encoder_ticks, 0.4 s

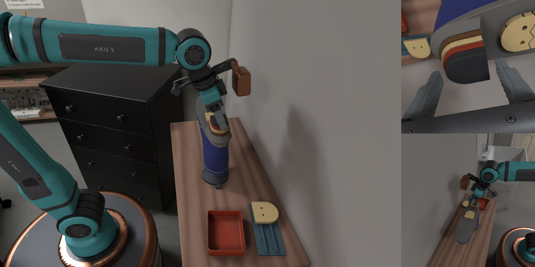R joints -1 -18 115 -1 62 3, 551 5 269, 36 -1 -93, 3 100 0, 68. Camera 389 -580 672, 14 78 -61, 98 -17 0
2038,1841,3358,2039,2750,2080,68

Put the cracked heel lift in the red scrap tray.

2038,1842,3351,2039,2760,2081,68
